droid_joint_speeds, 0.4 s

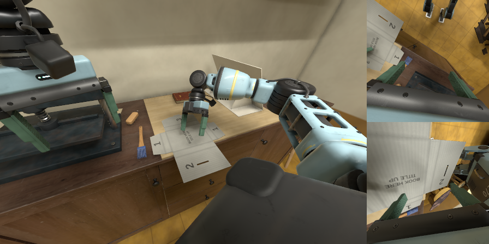R joints 122 65 -92 89 127 -96 123, 461 -339 83, -33 50 -80, -92 2 40, 110. L joints 152 6 -91 79 -60 98 -105, 460 -30 271, 0 0 -100, 0 100 0, 110. Torso joints 365. Base. Head -41 38. Camera 194 -57 429, 59 -52 -61, -66 -75 0

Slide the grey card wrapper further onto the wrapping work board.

[0.46, -0.29, -0.54, -0.17, -0.01, -0.09, 0.27, 0.00, 0.00, 0.00, 0.01, -0.01, 0.00, 0.01, 0.00, 0.00, -0.003, 0.000, 0.000, 0.000, 0.00, 0.00]
